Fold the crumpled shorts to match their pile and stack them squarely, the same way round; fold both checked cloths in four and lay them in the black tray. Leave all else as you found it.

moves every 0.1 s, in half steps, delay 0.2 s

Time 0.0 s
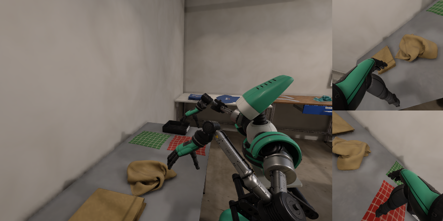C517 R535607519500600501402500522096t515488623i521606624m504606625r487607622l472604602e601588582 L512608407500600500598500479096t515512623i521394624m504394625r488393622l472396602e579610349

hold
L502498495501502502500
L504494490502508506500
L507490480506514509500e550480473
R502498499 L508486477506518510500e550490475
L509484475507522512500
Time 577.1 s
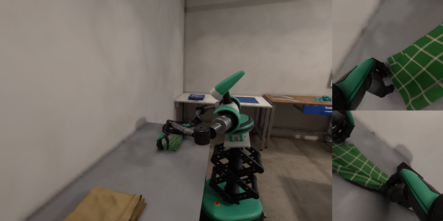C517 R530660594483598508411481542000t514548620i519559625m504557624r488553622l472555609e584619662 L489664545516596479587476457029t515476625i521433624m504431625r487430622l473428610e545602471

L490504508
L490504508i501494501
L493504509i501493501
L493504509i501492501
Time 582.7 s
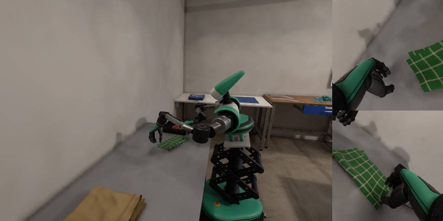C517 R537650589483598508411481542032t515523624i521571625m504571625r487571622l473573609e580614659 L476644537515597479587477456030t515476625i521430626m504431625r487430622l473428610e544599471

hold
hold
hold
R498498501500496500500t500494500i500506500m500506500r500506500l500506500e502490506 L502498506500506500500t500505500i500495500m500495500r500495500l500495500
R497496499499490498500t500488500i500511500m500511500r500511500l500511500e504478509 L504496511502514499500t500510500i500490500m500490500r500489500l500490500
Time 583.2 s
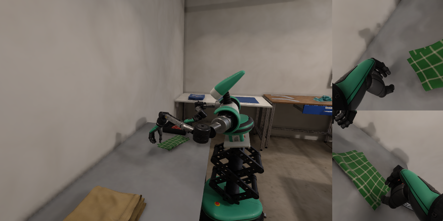C517 R537646589483598508411481542032t515523624i521570625m504571625r487571622l473573609e579610659 L476644536515597479587477456030t515476625i521430626m504431625r487430622l473428610e544599471

R495494498499484498500t500484500i500516500m500516500r500516500l500516500e506468515 L506494521504524500500t500515500i500485500m500485500r500488500l500485500
R494494496499480496500t500482500i500517500m500517500r500518500l500513499 L509494527504532500500t500518500i500483500m500483500r500486500l500486499
R493494494499478496500t500482500i500518500m500518500r500517499l500512497 L510494530506536500500t500519500i500482500m500482500r500483500l500487497
R493494494499478496500t500484500i500512501m500515500r500513499l500511495 L510494530506536500500t500518500i500484500m500483500r500484499l500489496
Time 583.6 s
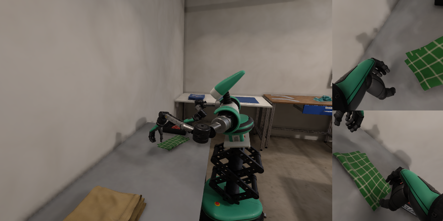C517 R536646589483598507408482535058t515511624i521584625m504584625r487584622l473587609e580606661 L477643539513597479581478446053t515487625i521418626m504419625r487419622l472415610e544599471

R491494495499478496500r500509500 L510496530507536501500i500489499r500487499l500491496
R491494493499476496500i500504500r500505500l499506497e510490515 L510496530507534501500r500492500l500493497
R490496491499476498500e510492513 L511496532506534500500r500496500
R490496491499478498500l499504498e509508511 L509496533506536500500
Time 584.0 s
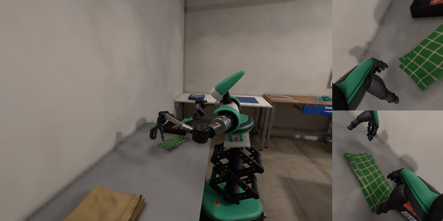C517 R535645588486599504403486520092t515492624i521599626m504601625r487601622l473597606e582605665 L478643545507598481565481427092t514507624i521400626m504400625r487401621l473403606e543600472

R490498491499478496500e508514510 L509498533506536500500
R490498491499478496500 L511500532509534501500e491498510
R490498491499476496500 L511498532508534499500
R489498489499476498500 L511496532507536501500
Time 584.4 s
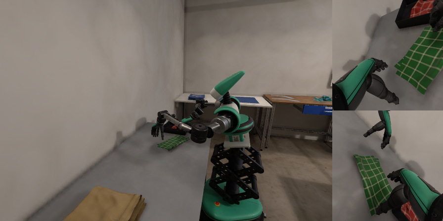C517 R533645586488599501401488505094t515492624i521602626m504601625r487602621l472599605e584605667 L480642552502599484545484412094t514508624i521399625m504399625r487398621l472399604e541600474

R489500489499478496500 L513500532506536500500
R487498490499478496500 L512500534506534500500
R487498490501476497500 L512500536506534500500
R487500488501476497500 L516500539504536499500
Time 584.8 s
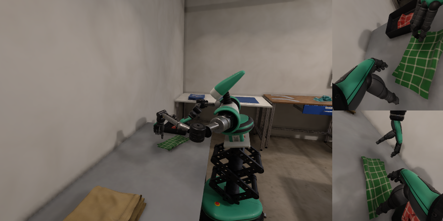C517 R530644584491600499401491489094t515492624i521602626m504601625r487602621l472599605e585606669 L482642558499599489522489403094t514508624i521399625m504399625r487398621l472399604e539600477

R485500484501474497500 L520502539503536497500
R482502481499474498500 L525502542503536497500
R480502478499474498500 L529504544504534499500
R480502476501474497500 L532506547504534499500e481502533
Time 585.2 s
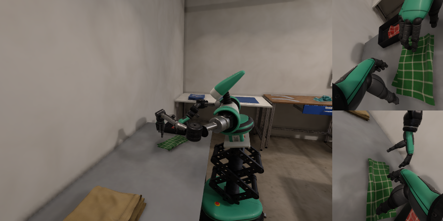C517 R527644581493600499405493471094t515492624i521602626m504601625r487602621l472599605e585606669 L485642566497600492497492400094t514508624i521399625m504399625r487398621l472399604e535602482

R480502476501474497500 L534508547505536496500e482502535
R478504479502474499500 L535508544503536497500
R478506479500474500500 L534512542503536497500
R480508478501472497500 L532512541503536497500
